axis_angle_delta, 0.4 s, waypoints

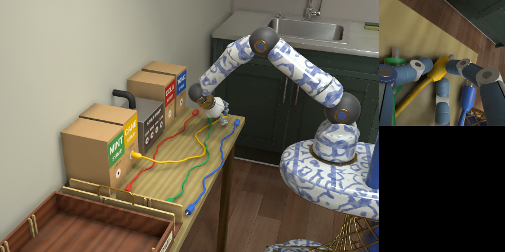R 493 -235 21, -27 -69 -68, -96 15 23, 20, tips 0 -22 146, 12 7 147, -15 10 146. Camera 213 1365 838, 23 -85 -47, -96 -27 2

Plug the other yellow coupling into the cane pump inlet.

position: 0.0 0.0 -0.2; rotation: 0.02 0.97 0.24 0.3; gripper: 0.2; thumb: 0.0 0.5 -0.2; index: -0.7 -0.4 -0.4; middle: 0.7 -0.5 -0.3
